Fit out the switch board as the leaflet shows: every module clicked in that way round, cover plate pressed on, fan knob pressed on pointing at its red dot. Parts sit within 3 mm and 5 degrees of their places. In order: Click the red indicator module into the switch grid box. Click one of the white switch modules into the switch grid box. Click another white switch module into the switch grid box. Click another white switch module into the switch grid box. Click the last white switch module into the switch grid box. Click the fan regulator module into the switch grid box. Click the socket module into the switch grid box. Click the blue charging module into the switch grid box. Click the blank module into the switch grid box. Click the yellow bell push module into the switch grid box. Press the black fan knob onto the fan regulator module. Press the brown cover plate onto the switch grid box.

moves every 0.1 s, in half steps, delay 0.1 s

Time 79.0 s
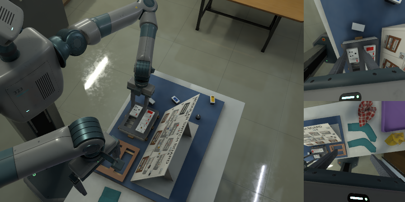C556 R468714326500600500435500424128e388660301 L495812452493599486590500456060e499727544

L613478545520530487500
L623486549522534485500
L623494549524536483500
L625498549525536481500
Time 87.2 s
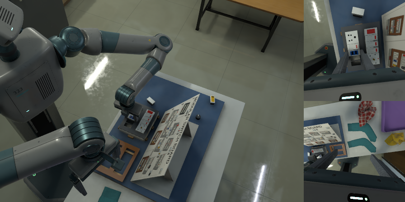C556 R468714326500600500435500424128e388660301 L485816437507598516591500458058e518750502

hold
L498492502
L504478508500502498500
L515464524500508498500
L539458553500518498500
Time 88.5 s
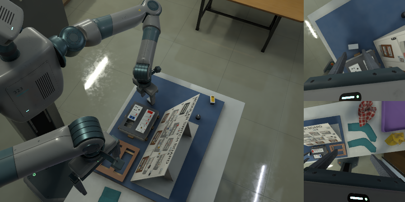C556 R468714326500600500435500424128e388660301 L507811465512599512572500430060e503727540

hold
hold
L498498502
hold
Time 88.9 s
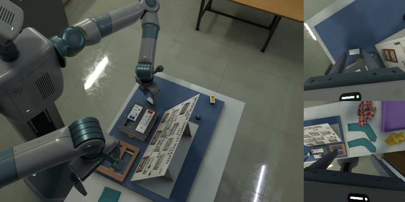C556 R468714326500600500435500424128e388660301 L509814468513598512570499429060e501725542

L498498500
L496510498
L496524498500500500494
L494536500
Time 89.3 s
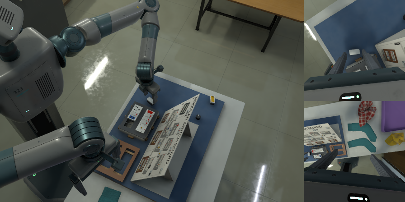C556 R468714326500600500435500424128e388660301 L509814468513598512570499429060e501725542

L496538500
L496528500
hold
L496504500500500500500
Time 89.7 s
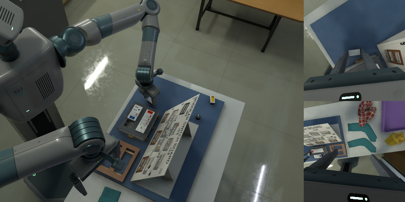C556 R468714326500600500435500424128e388660301 L509821468513598512570500429054e502728541

L498500500500500500478
L498498500
hold
hold
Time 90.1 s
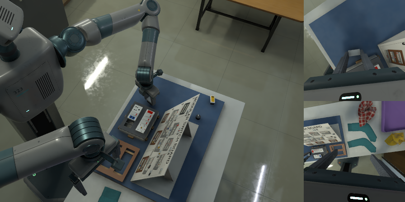C556 R468714326500600500435500424128e388660301 L509821468512598512570500429044e502728541

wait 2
L498478500
L496456498500498500500
L486426486500492500500
L471408467502484500500
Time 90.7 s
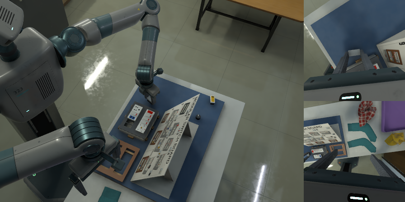C556 R468714326500600500435500424128e388660301 L509818468512599512571500429044e502727541

L448416435502474500500e548526437
L427436406502468500500e571554388
L413464382502464502500e584576344
L407484371502464502500e583584320
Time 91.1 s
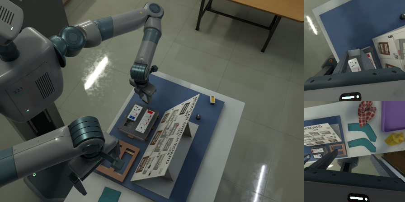C556 R468714326500600500435500424128e388660301 L501805457511599514580500440044e507729534

L407498375502468500500e571580314
L411506390500472500500e555552325
L428514416e536526357
L450520443498490500500e523504403
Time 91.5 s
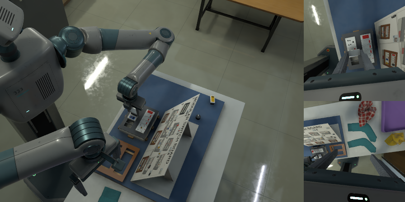C556 R468714326500600500435500424128e388660301 L487805438508598516589500455044e519742505

L471516467e513496448
L486510486498498500500
hold
hold
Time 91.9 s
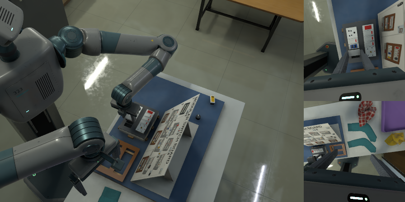C556 R468714326500600500435500424128e388660301 L482808432507598516591500458044e523742493

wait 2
L498506500
L498514500
L498520500
L498522500
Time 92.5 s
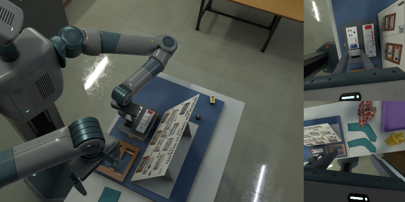C556 R468714326500600500435500424128e388660301 L482809432507599516591500458044e523743493

L498524500
L496526500
L496526500
L496526500
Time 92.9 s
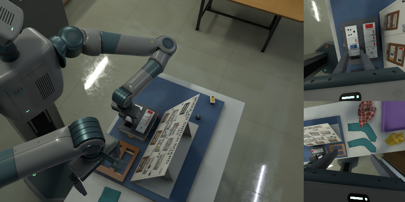C556 R468714326500600500435500424128e388660301 L483813432507598516591500458044e522745493

L498524500
L498520500
hold
hold
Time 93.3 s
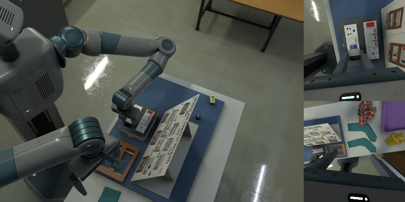C556 R468714326500600500435500424128e388660301 L482816432508598515591499458044e521747494

L498504500
L498500500
L498498500
hold
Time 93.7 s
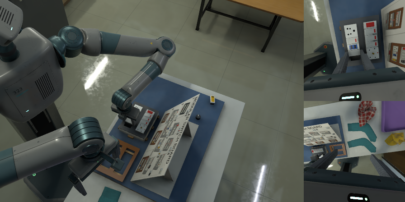C556 R468714326500600500435500424128e388660301 L482816432508598515591499458044e521747494

hold
hold
L496498502502500502516
hold
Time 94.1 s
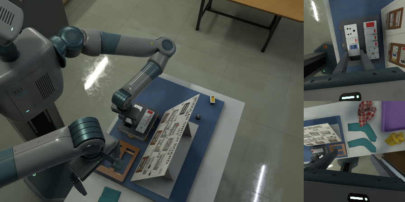C556 R468714326500600500435500424128e388660301 L483816432508598515591499458044e521747494

hold
L498498500
L498494500
L498478500
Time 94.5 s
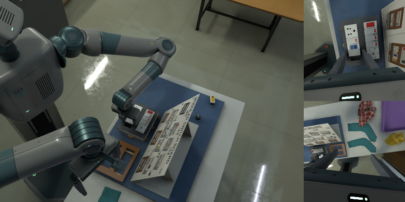C556 R468714326500600500435500424128e388660301 L482816432507598516591500458060e521747493

L504458502500498500500
L526438517498490500500
L553430533498480500500
L585442554496464500500
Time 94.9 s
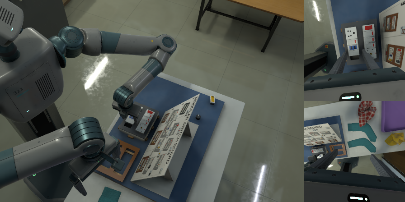C556 R468714326500600500435500424128e388660301 L485810433507598516592500460060e522744495

L604460567496452500500
L616480573496442500500
L620490573494436500500
L620496571494432500500
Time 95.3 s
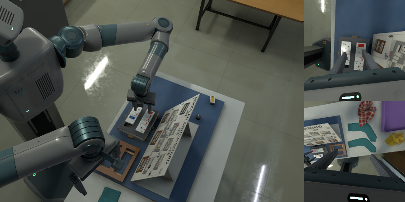C556 R468714326500600500435500424128e388660301 L501804444502599515599500486060e518734514

L620496569494428498500
L620498565494426498500
L620498561494426496500
L622498557494426496500
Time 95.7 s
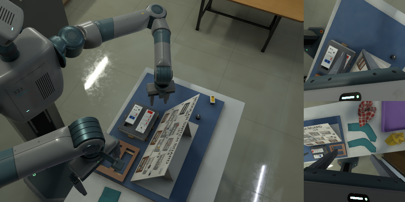C556 R468714326500600500435500424128e388660301 L521804455496599511597501526060e510728529

L625496551494424494500e485480526
L627496547494424494500
L629496541494424492500
L631498538496426492500
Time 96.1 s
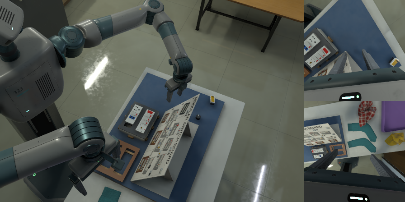C556 R468714326500600500435500424128e388660301 L542804463494600506577501563060e507725535

L635498532496426492500
L637498526496428492500
L642498520498432492500
L644500516498436492500
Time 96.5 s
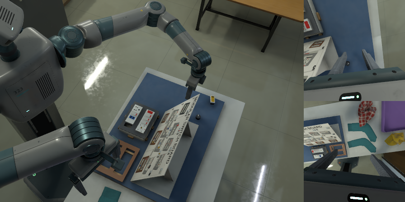C556 R468714326500600500435500424128e388660301 L564804469496600501545501589060e509725532

L646506512500440492500
L634524512500450492500
L616544509500462494500
L580556508502478494500
